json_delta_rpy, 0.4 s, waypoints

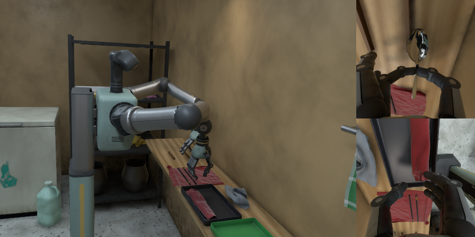R 413 -292 117, 0 0 -100, -100 -2 0, 34, tips 0 -27 145, 23 25 147, 0 25 147, -23 25 147. L 564 168 50, -8 -1 -100, 99 -8 -8, 0, tips 0 11 128, 23 -85 141, 0 -5 130, -23 -86 141. Base. Camera -113 -1521 691, 30 93 -23, 95 -30 6

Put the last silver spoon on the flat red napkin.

{"right": {"position": {"x": 0.0, "y": 0.1, "z": 0.0}, "rotation": {"roll": -0.1, "pitch": 0.0, "yaw": 0.0}, "thumb": {"thumb_x": 0.0, "thumb_y": 0.2, "thumb_z": -0.1}, "index": {"index_x": 0.0, "index_y": -0.3, "index_z": -0.1}, "middle": {"middle_x": 0.0, "middle_y": 0.1, "middle_z": -0.1}, "ring": {"ring_x": 0.0, "ring_y": 0.1, "ring_z": -0.1}}, "left": {"position": {"x": -81.8, "y": -126.0, "z": 1.0}, "rotation": {"roll": 0.4, "pitch": 0.0, "yaw": 3.2}, "thumb": {"thumb_x": 0.0, "thumb_y": -2.1, "thumb_z": -2.0}, "index": {"index_x": 0.0, "index_y": -0.1, "index_z": -0.1}, "middle": {"middle_x": 0.0, "middle_y": 3.2, "middle_z": -1.5}, "ring": {"ring_x": 0.0, "ring_y": 0.1, "ring_z": 0.1}}, "base": {"forward": 0.0, "left": 0.2, "turn_left": 0.0}}
